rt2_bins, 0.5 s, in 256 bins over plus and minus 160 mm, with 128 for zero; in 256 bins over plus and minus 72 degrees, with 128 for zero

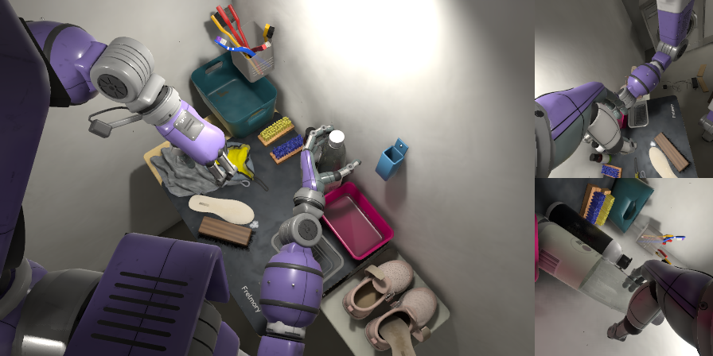R 513 -371 194, 70 -71 0, 71 70 0, 75, tips 15 2 124, 21 92 125, 4 92 126, -12 92 121. L 347 -129 345, 2 3 -100, 31 95 4, 46, tips 15 -16 124, 23 -78 125, 6 -77 125, -10 -40 66. Camera 58 -325 957, 42 12 -90, 17 -98 -5

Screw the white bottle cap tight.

0 94 162 135 128 128 128 57 128 128 128 128 128 128 128 127 128 128 128 128 128 128 128 128 128 128 132 128 128 128 128 128 128 128 128 128 128 128 128
